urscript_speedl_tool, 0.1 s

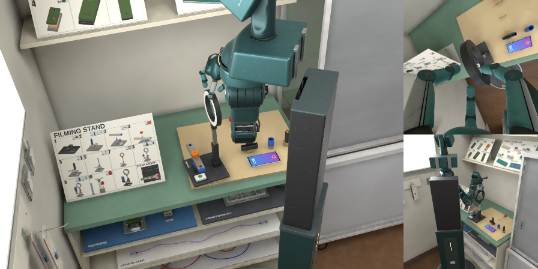R -28 951 1415, -25 94 22, 71 34 -61, 49, tips 0 -32 153, 28 16 152, -28 16 152. Base. Camera 1375, -4 64 77, 100 7 0

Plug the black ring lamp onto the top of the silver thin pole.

speedl(in_tool([0.002, 0.003, 0.049, 0.00, 0.00, 0.00]), a=5)
rq_move(171)
set_thumb([0.000, 0.000, 0.000])
set_index([0.000, 0.000, 0.000])
set_middle([0.000, 0.000, 0.000])
set_base([0.000, 0.000, 0.00])
